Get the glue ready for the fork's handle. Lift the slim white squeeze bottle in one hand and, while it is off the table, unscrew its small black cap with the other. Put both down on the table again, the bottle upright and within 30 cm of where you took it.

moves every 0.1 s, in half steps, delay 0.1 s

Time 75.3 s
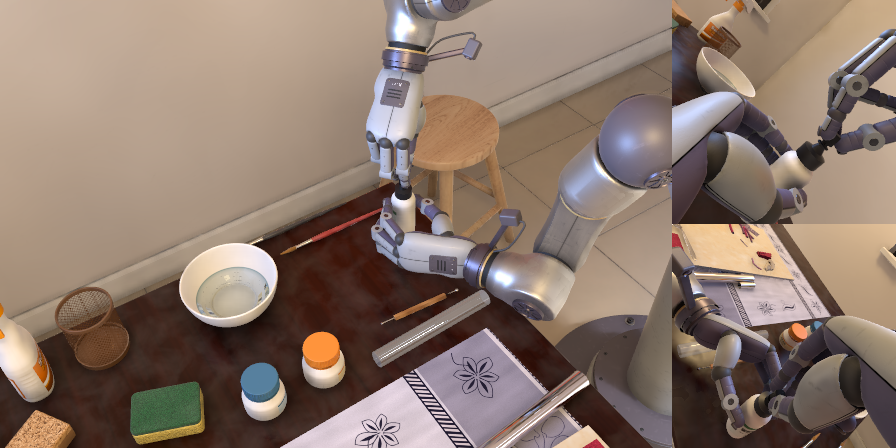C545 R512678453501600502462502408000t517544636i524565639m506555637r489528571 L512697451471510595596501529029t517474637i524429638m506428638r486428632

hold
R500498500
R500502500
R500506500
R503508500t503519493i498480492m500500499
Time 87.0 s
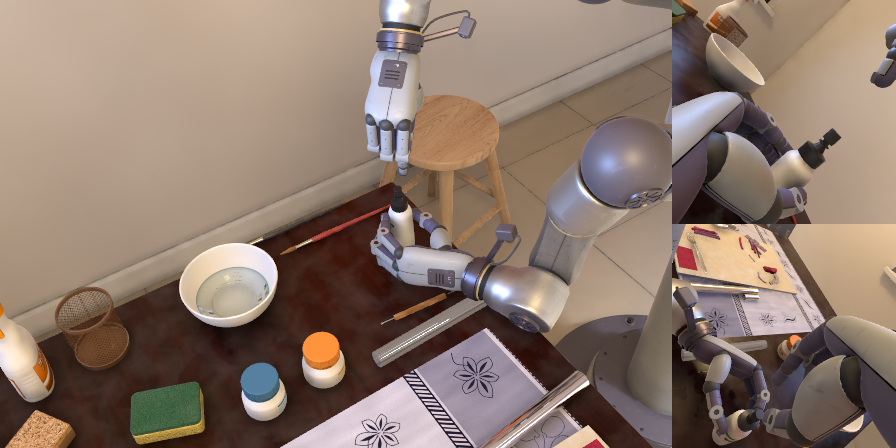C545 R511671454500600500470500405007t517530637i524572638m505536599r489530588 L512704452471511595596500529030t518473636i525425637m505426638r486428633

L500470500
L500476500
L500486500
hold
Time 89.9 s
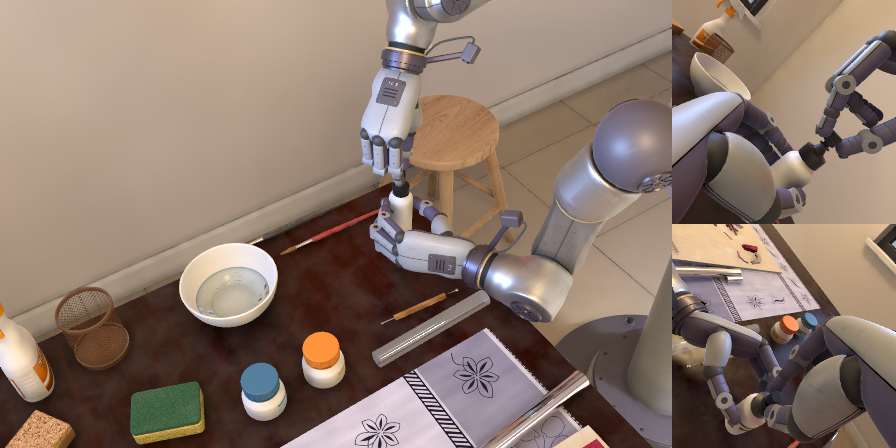C545 R510680455500600500455500411000t517534637i523562638m505536598r489531589 L512698452470511595595507529030t516473636i525425637m506426638r486427633

R502500501t501510498i500494497m500499497r500499496
Rt501511497i500493496m500498495r500498495
Rt500506499i499494498m500498495r500499495
Rt500506499i499493498m500498495r500499495
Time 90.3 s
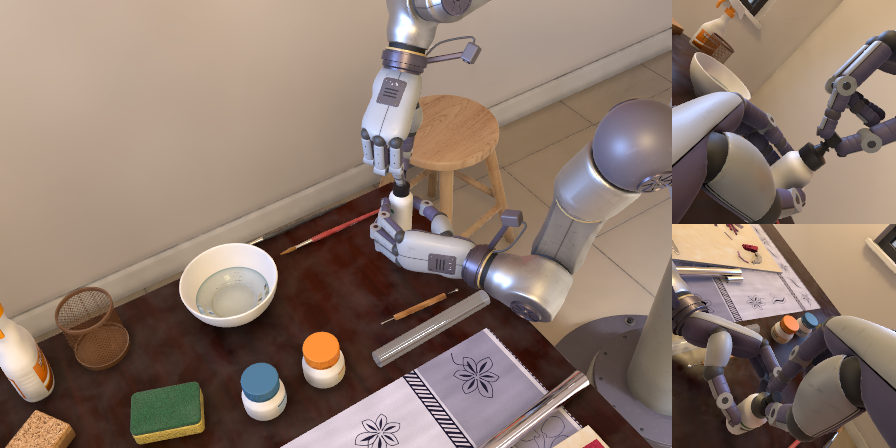C545 R510680455500600500455500411000t517537636i523561638m505536596r489530585 L512698452470512595595507529030t516473636i525426637m506426638r486427633

Rm500498495r500499495
Rt501507498i500492497m500498495r500499495
Rt501508498m500498495r500499495
Rt501506499i500494498
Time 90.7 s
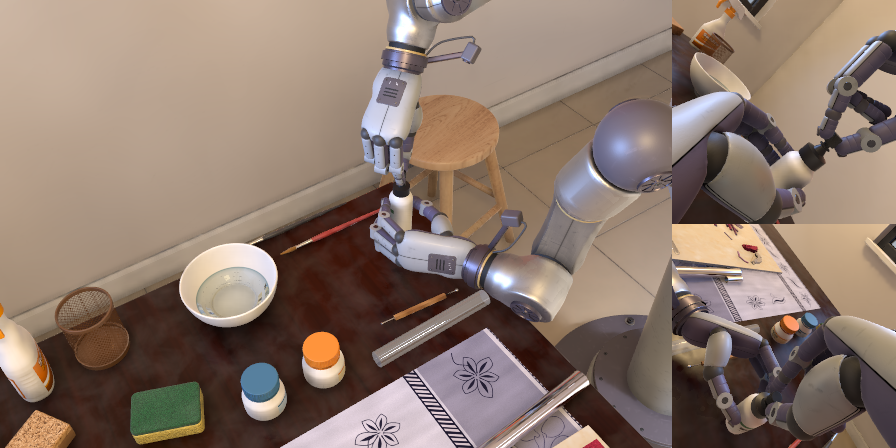C545 R510680455500600500455500411000t516537637i523561638m505534592r489528579 L512698452470512595595507529030t516473636i525426637m506426638r486427633

Rt500502500i500498500m500500501r500500501
Rt500499500i500501500m500501502r500501503
Rt500498500i500501500
Rt500498500i500502500
Rt500498500r500500501
Rt500499500
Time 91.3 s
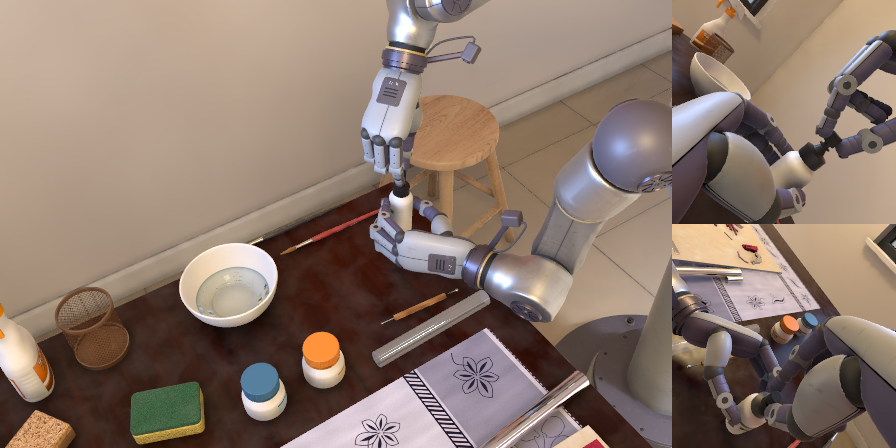C545 R510680455500600500455500411000t517535637i523563638m505534592r489529579 L512698452470512595595507529030t516473636i525426637m506426638r486427633

Rt500501500
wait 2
Rt500504500i500496500m500502507r500502508
Rt500506500i500494500
Ri499493500r500502507
Rt500504499i500495498m500501502
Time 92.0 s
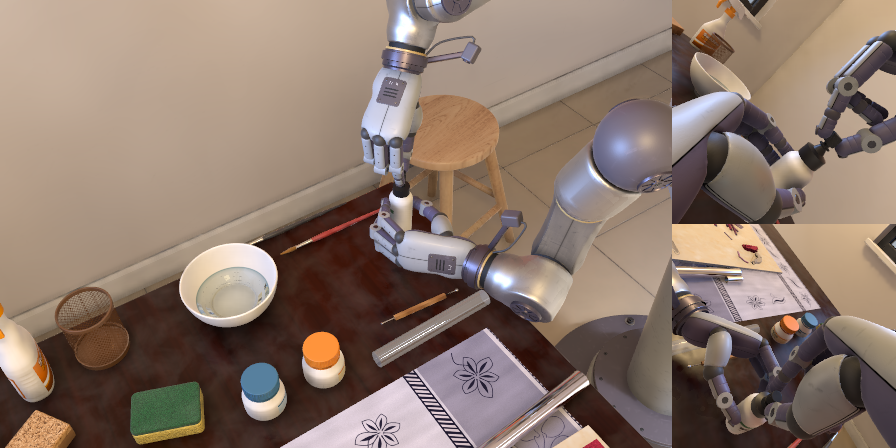C545 R510680455500600500455500411000t517537637i523562639m505535596r489530586 L512698452470511595595507529030t516473636i525426637m506426638r486427633

R502502501t500510496i499490495m500499498r500499497
Rt501516494i499484492m500498495r500498495 L500498500
R500500500t501517494i499483492m500498495
Rm500498495r500499495
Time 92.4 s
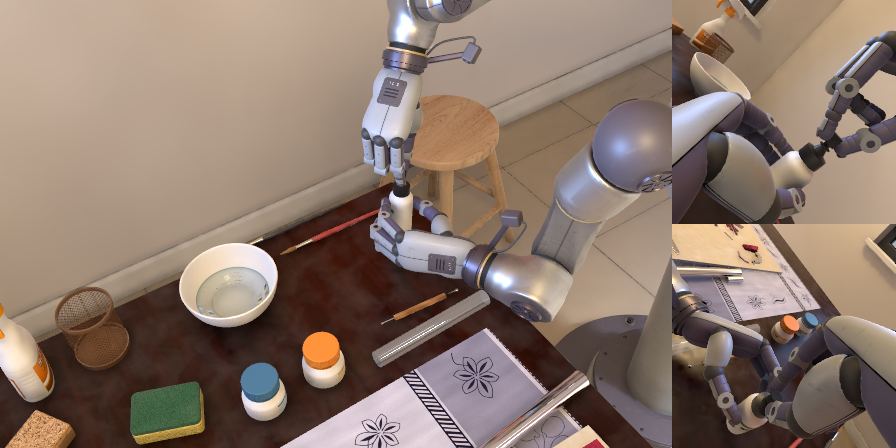C545 R510680455500600500455500411000t517538637i523561638m506535596r489530585 L512698452470512595595507529030t516473636i525426637m506426638r486427633

Rm500498495r500499495
Rm500498495r500499495 Li499514496m500513494r500506498
Ri499484494m500498495r500499495
Rt503521493i499481492m500498495r500499495
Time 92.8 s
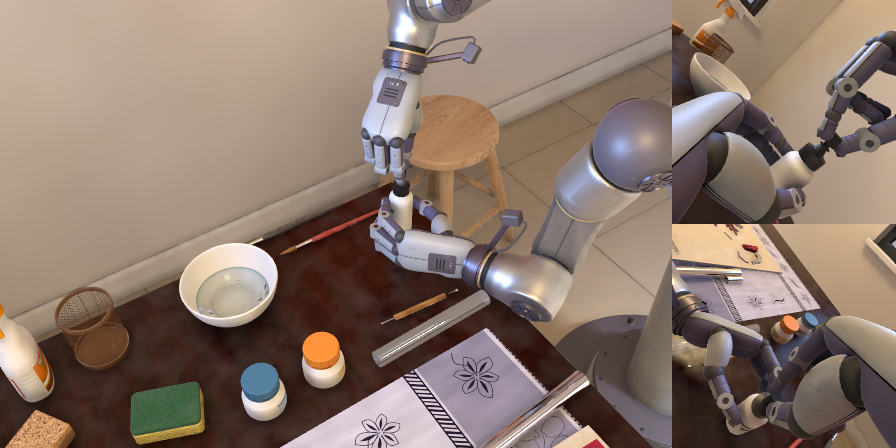C545 R510680455500600500455500411000t516538637i523560638m505534592r489528579 L512698452470512595595507529030t516473636i525426637m506426638r486427633

Rt504531487i498471485m500498495r500499495
Rt505533485i498468482m500498495r500500496
Rt505534485i497467481m500499495r500500497
Rm500499495r500501497
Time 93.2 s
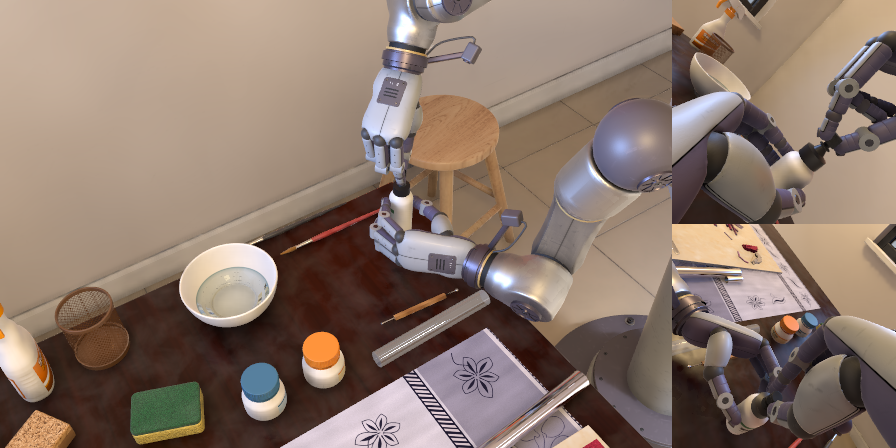C545 R510680455500600500455500411000t515539636i523560638m506534590r489527573 L512698452470511595595507529030t516473636i525426637m506426637r486427633

Rt506526489i498474486m500499495
Rt506519493i499482491m500499495r500500497
Rt506516495i499485494m500499495r500500499
Rm500499495
Rm500499495
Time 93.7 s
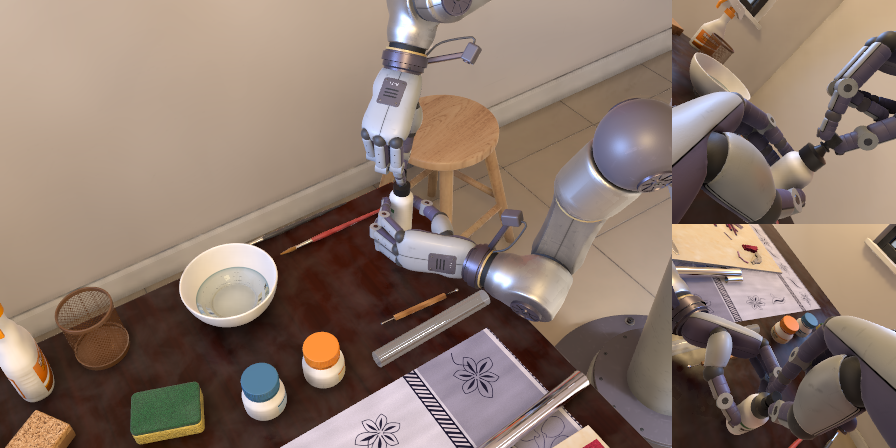C545 R510680455500600499455500411000t515539636i523560638m505534586r489528570 L512698452470511595595508529030t516473636i525426637m505426637r486427633

hold
Rm500499495
hold
Lt502469489m500512495r500505499
Rt505513496i499486494
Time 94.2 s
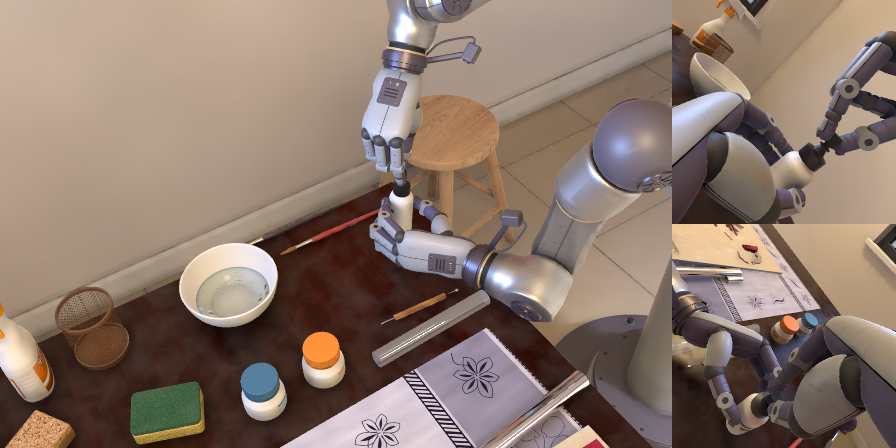C545 R510680455500600499455500411000t515539636i523561639m506533580r489528570 L512698452470511595595507529030t516473636i525426637m505426637r486427633

Rt502505499i500495498m500499500
Rt500499500i500501500m500500501
Rt500499500i500501500
Rt500498500i500501500
Rt500498500i500502500
Rt500495500i500506500m500500502r500500502
Rt501491500i501512499m500501509r500501509
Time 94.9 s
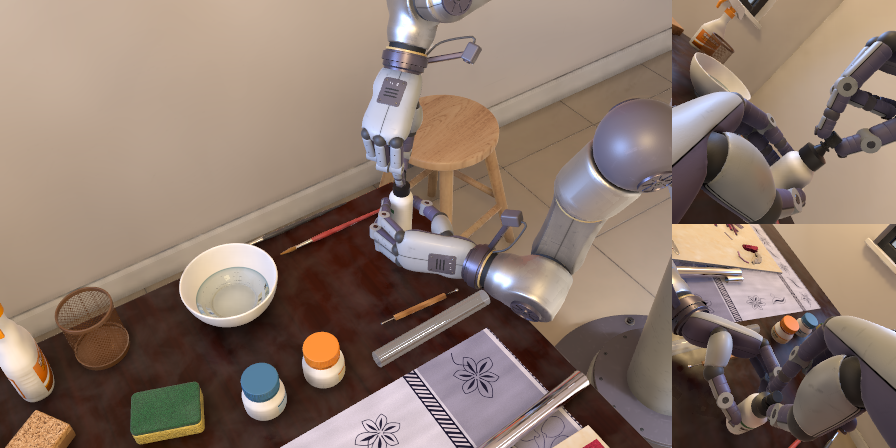C545 R510680455500600500455500411000t515536637i524564639m505533581r489528570 L512698452470511595595507529030t516473636i525426637m505426637r486427633

Rt502493500i501509499m500503510r500501510
Rt501497500m500503510r500502510
Rt501500500m500502509r500502509
Ri500499500m500501507r500502508
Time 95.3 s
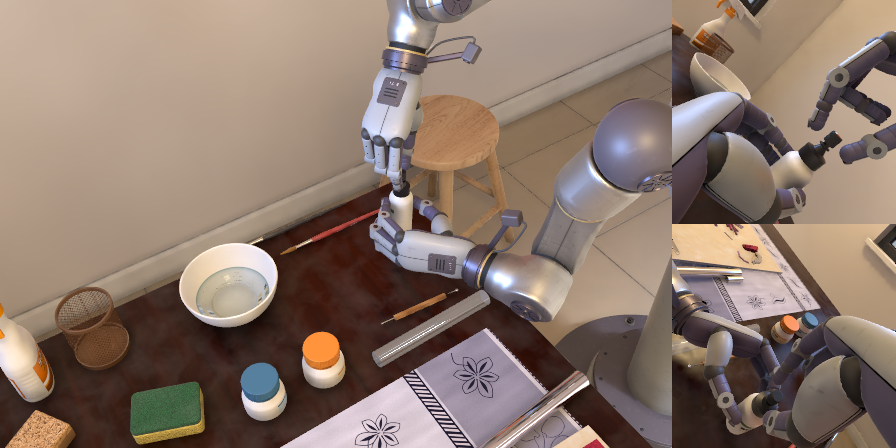C545 R510680455500600500455500411009t516529637i524574638m505535592r489529581 L512698452470511595595507529030t516473636i525426637m506426637r486427633

R500500500500502500500m500501505
R500500500498506496500
R499500502496508492500r500500501
R498502503493514485500m500500501
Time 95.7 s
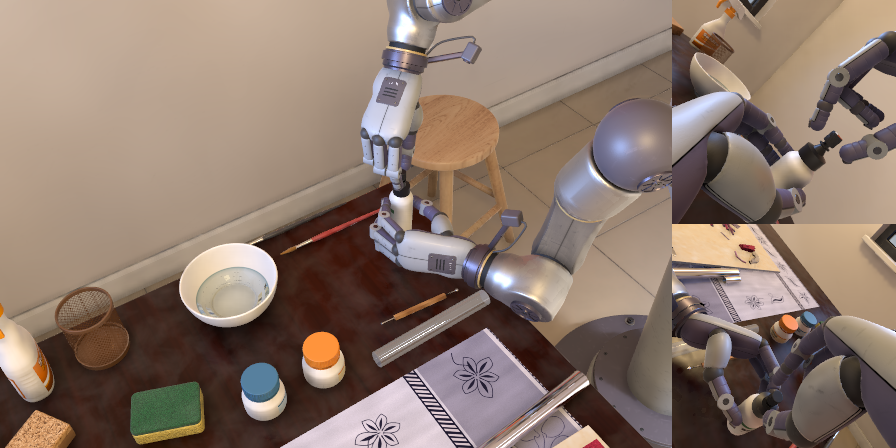C545 R510680455502600498452500412009t516529637i524573638m506536598r489531588 L512698452470511595595507529030t516473636i525426637m505426637r486427633

R498502503490520480500
R495502504487524481500
R496502505485526479500
R498502506484526478500
